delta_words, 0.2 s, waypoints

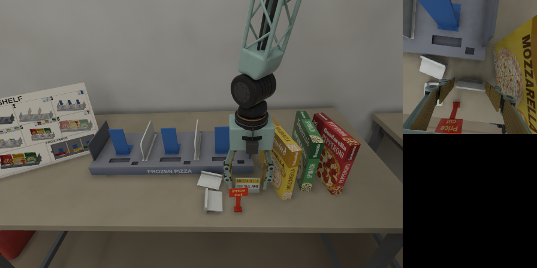R 118 585 554, 1 100 0, 100 -1 -7, 98. Base. Camera 625, -3 57 82, 100 6 0

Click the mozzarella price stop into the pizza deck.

R right 1 down 3 near 1 tipaway 0 B500500500
